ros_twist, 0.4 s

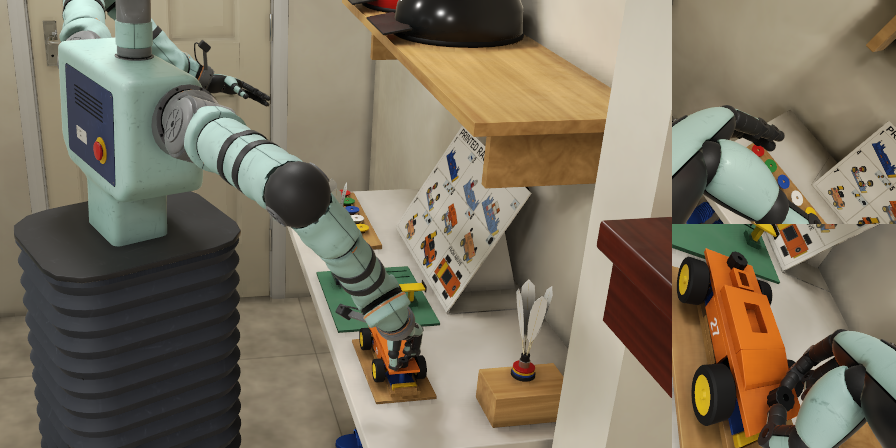R 272 -488 851, 0 1 -100, 97 25 0, 7, tips 13 25 90, 15 51 91, 6 38 52. L 426 296 1107, 35 -90 -26, -84 -42 34, 81, tips 13 10 103, 18 -89 104, 3 -89 105. Base. Camera -619 -1516 1747, 53 74 -42, 82 -57 3

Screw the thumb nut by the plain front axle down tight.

right_twist: {linear: {x: -0.003, y: -0.008, z: 0.003}, angular: {x: -0.02, y: 0.02, z: -0.56}}
right_gripper: {position: 0.000}
right_thumb: {thumb_x: 0.001, thumb_y: -0.001, thumb_z: 0.002}
right_index: {index_x: 0.000, index_y: 0.002, index_z: 0.004}
right_middle: {middle_x: 0.000, middle_y: 0.000, middle_z: 0.000}
left_twist: {linear: {x: 0.004, y: 0.000, z: -0.002}, angular: {x: 0.00, y: 0.00, z: 0.00}}
left_gripper: {position: 0.081}
left_thumb: {thumb_x: 0.000, thumb_y: 0.000, thumb_z: 0.000}
left_index: {index_x: 0.000, index_y: 0.000, index_z: 0.000}
left_middle: {middle_x: 0.000, middle_y: 0.000, middle_z: 0.000}
cmd_vel: {linear: {x: 0.000, y: 0.000}, angular: {z: 0.000}}
